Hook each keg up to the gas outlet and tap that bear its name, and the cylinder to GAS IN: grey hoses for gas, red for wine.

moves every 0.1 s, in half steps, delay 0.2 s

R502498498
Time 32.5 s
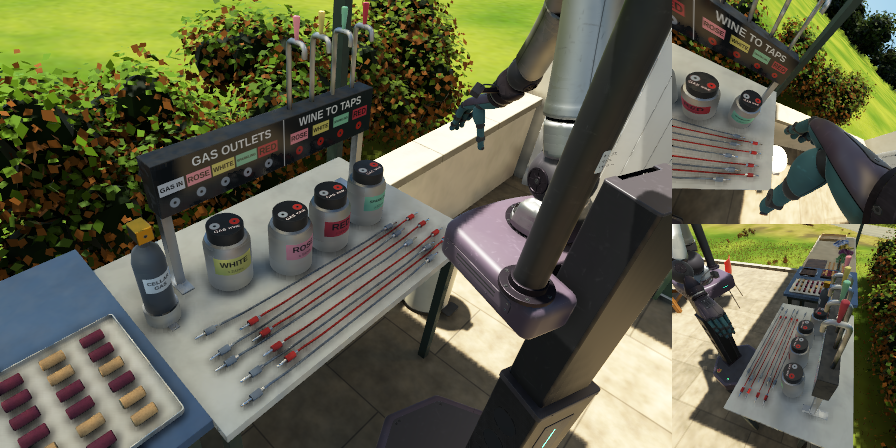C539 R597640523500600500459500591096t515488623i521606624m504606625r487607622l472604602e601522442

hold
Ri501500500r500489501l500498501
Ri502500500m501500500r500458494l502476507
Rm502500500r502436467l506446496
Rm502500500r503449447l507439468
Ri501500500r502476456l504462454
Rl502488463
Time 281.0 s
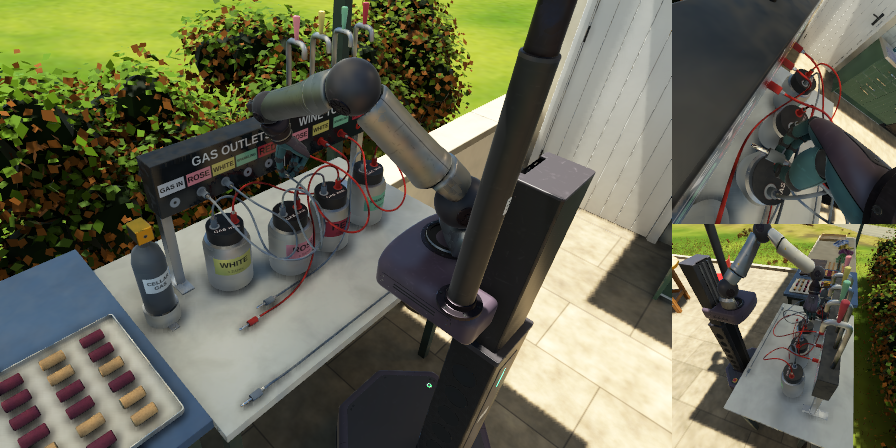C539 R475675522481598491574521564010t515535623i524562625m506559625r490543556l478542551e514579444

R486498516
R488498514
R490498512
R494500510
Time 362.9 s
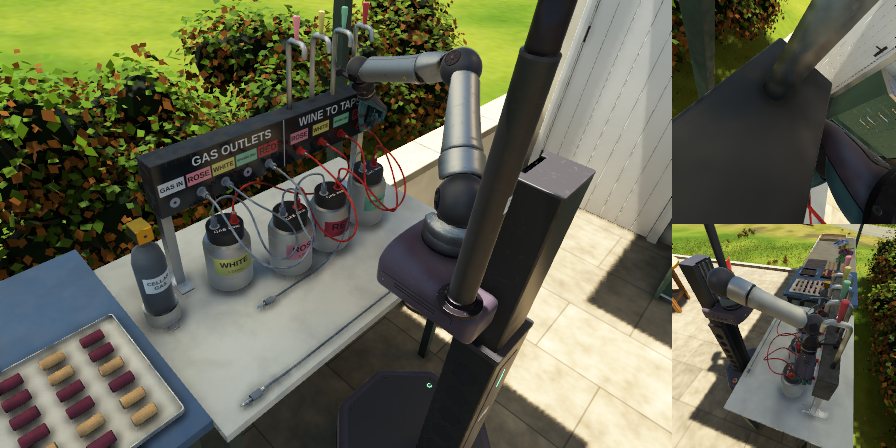C539 R536675600487599491570515570013t515530624i524561626m506556626r490541566l478539559e583595521

Ri497483493m499485492r500500497
Rr500500497l501500498
Rt504530487l501501498
Rt503531487r500500497l500501498
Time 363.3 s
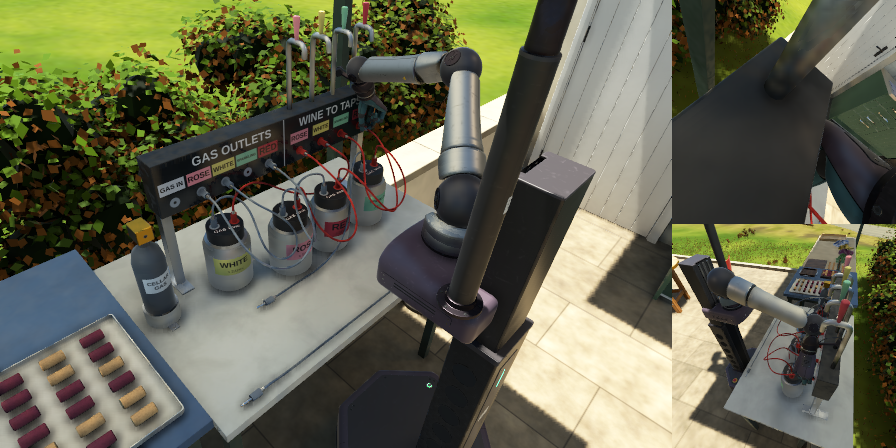C539 R536675600487599491570515570009t515533624i524559626m508555625r490540563l479539556e583595521

Rl500500498
Ri496483494r500501497l500500498
hold
hold
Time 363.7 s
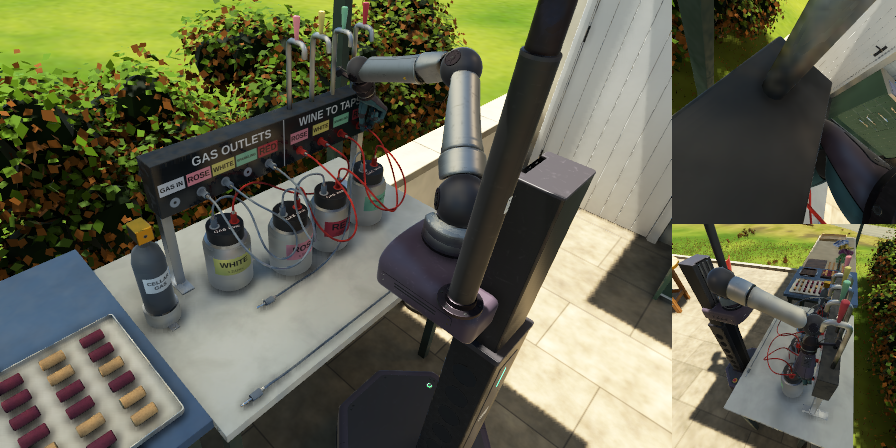C539 R536675600487599491570515570009t515533624i525559625m510555625r490540559l479540553e583595520

R498496500t503532486m496485493r500501498l500501499
R496498502
R488496506502502502500
R480494508504504504500i496483493m495485492r499501499l500501499
R476494512
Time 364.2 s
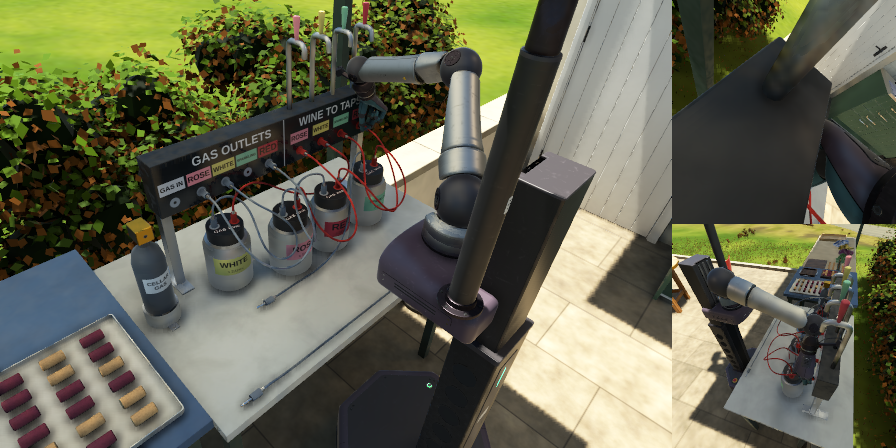C539 R536675600488599491570515570009t515533624i525559626m510555625r490542556l479541552e583595521

R476494512504502504500
R480494510
R482494508
hold
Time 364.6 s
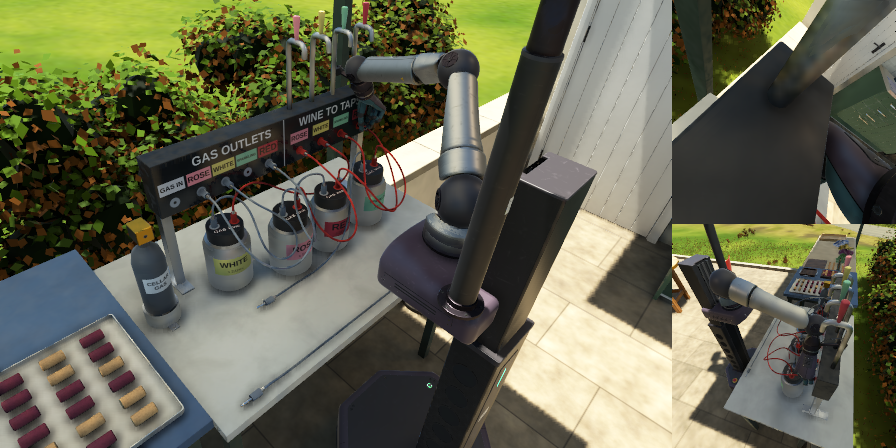C539 R535675601487599492572515568009t513533624i525558626m508555625r490543556l478542551e581596521

hold
R494494498
R504494488
R506494486
hold
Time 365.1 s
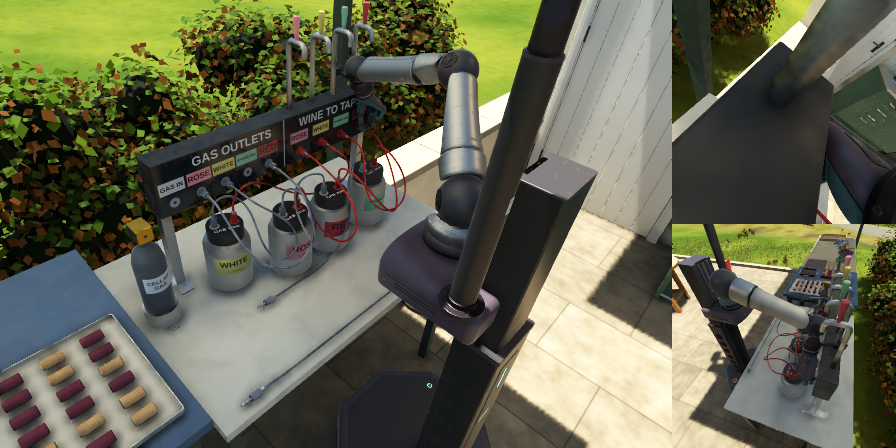C539 R535675601486599493572515568009t513533624i525558626m507555625r490543556l478542551e582596521

hold
hold
hold
R500496494t503529488i495484494m497486493r500500501l500500501
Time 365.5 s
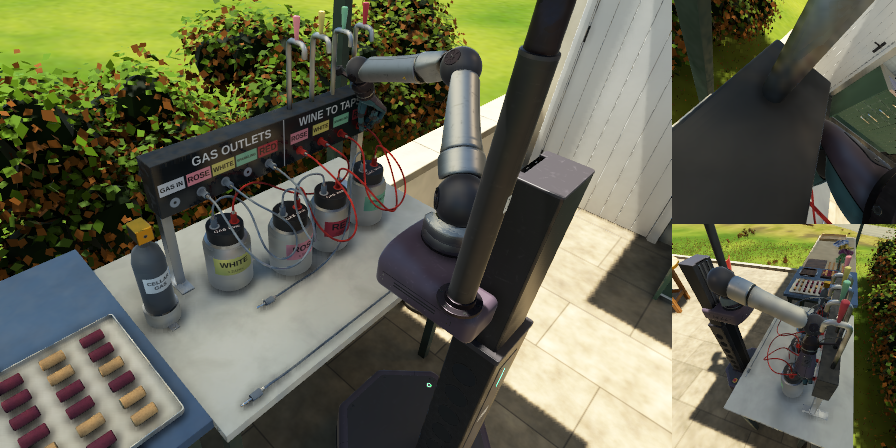C539 R535675601486599493571515568009t515534624i526559626m508555626r490543556l478542551e583594520

R498496496t501516494i497492496m498495496r500500503
Rt500500499i498502499m499506499r500498508l501498505
Rt500494500i499506499m500510499r500499506l501497507
Rt500493500m500510500
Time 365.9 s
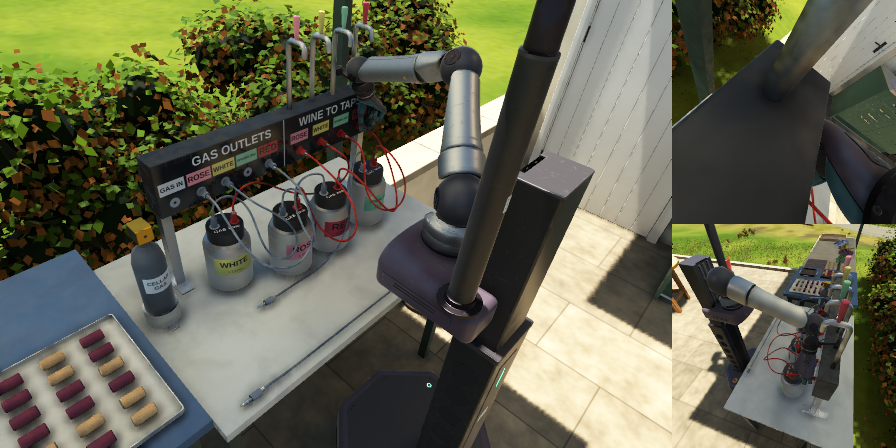C539 R535675600485599493571515568011t515534624i525562626m506558625r490542559l478541553e583594520

Rt500493501i499504500r500500502l500499504
Rt500498500i500501500m500502500r500500502
hold
R506498492t500505500i500499500m500499500r500499502
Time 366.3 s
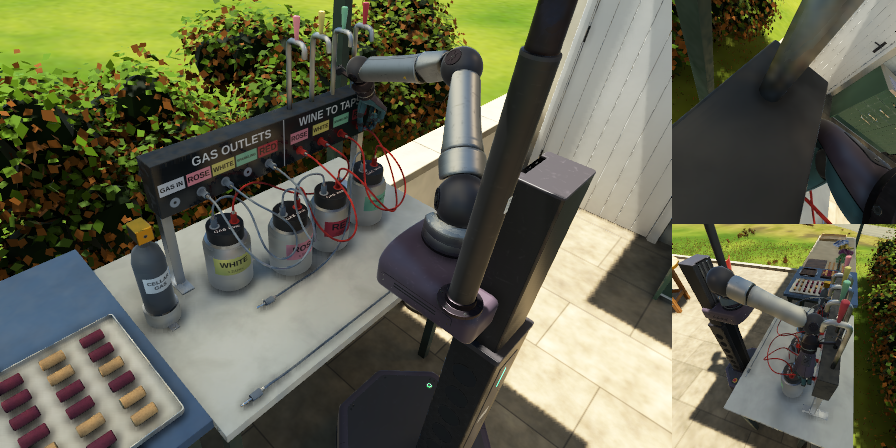C539 R536675600485599493571515568025t515527624i524567625m506567625r490541564l478539559e583594520

R516496482t501511498i499495499m500496499r500499500l501501499
R532496468t500504499i499498499m500498499r500499501l501500500
R548494454t501512496i499493498m500494498r500500498l501500498
R554484438502498498500t499495501i501501501m500500501r500500501l500500501
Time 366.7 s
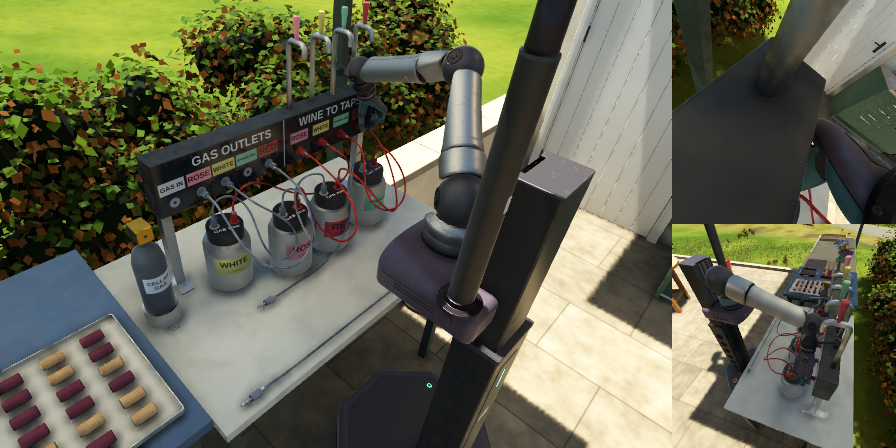C539 R537675598485599493571515568014t516535623i523563625m506564624r490540565l479539559e585593519

R554466428504496492500i501502501
R542446412506496484500
R530434396508494474500t500496501
R514432382508494468500
